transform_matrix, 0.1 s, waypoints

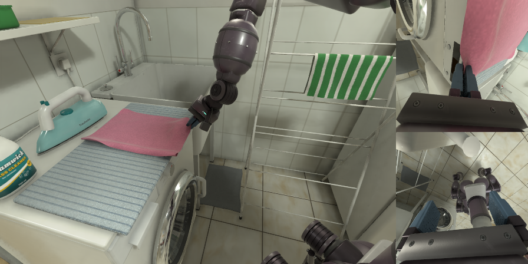R 453 73 1070, 0 0 -100, 0 -100 0, 94. L -183 647 874, -46 46 -76, -53 54 65, 4. Camera -451 108 1260, 39 72 -58, 87 -49 -2
right matrix: 1.000 -0.001 -0.001 0.453 -0.001 -1.000 0.000 0.073 -0.001 0.000 -1.000 1.070; gripper: 0.094
left matrix: -0.710 -0.535 -0.459 -0.183 -0.704 0.543 0.457 0.647 0.004 0.648 -0.762 0.874; gripper: 0.004

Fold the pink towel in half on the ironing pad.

right matrix: 1.000 -0.001 0.000 0.453 -0.001 -1.000 0.000 0.073 0.000 0.000 -1.000 1.070
left matrix: -0.716 -0.530 -0.454 -0.187 -0.698 0.548 0.461 0.652 0.005 0.647 -0.763 0.882; gripper: 0.000
